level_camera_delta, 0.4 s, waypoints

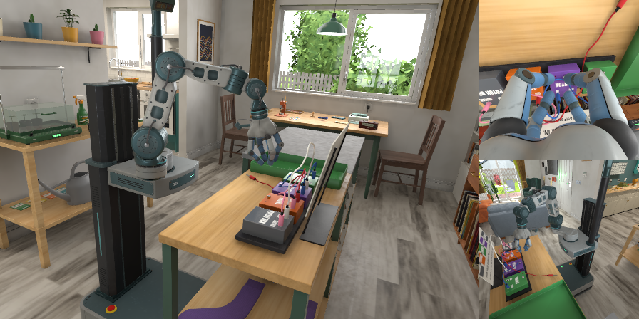R 124 344 1095, 25 97 2, 92 -24 30, 32, tips 0 -25 157, 26 0 157, 0 26 157, -26 0 157. Base. Camera 517, 2 31 95, 100 -6 0

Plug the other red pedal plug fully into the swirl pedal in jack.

R481518599531522544499i500500500m500500500r500500500 B500500500
